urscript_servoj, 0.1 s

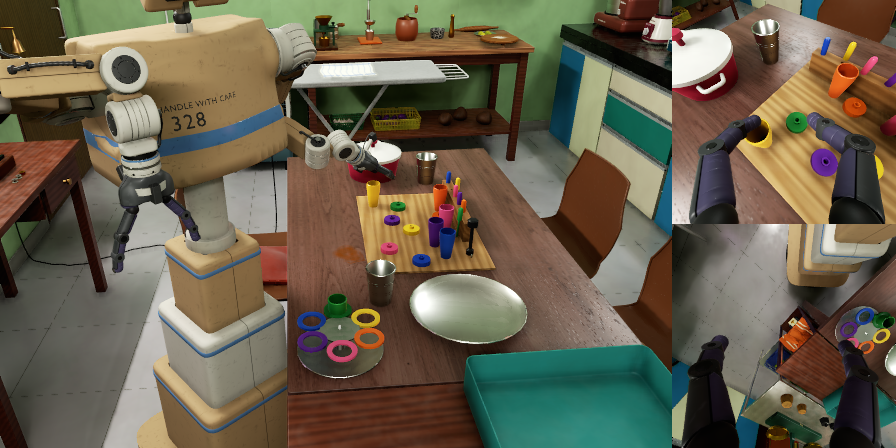R joints 116 43 -101 128 -84 19 84, 309 -269 361, 0 0 -100, 0 100 0, 126, tips 0 -74 146, 0 74 147. L joints -47 3 19 118 60 -48 119, 15 614 140, -4 78 -62, 100 5 0, 54, tips 0 35 146, 0 -35 147. Torso joints 615. Base. Camera 1178 -628 882, -65 59 -48, 68 74 -2
servoj([2.0276, 0.7513, -1.7647, 2.2345, -1.4620, 0.3331, 1.4700]) # right
rq_move(0) # right
set_thumb([0.000, -0.074, 0.146]) # right
set_index([0.000, 0.074, 0.147]) # right
servoj([-0.8144, 0.0580, 0.3300, 2.0586, 1.0386, -0.8349, 2.0738]) # left
rq_move(146) # left
set_thumb([0.000, 0.035, 0.146]) # left
set_index([0.000, -0.035, 0.147]) # left
set_torso([0.615])
set_base([0.000, 0.000, 0.0000])

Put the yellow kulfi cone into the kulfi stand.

servoj([2.0288, 0.7523, -1.7637, 2.2378, -1.4621, 0.3338, 1.4726]) # right
servoj([-0.8257, 0.0298, 0.3639, 2.0210, 1.0351, -0.8361, 2.1318]) # left
set_base([0.000, 0.000, 0.0001])
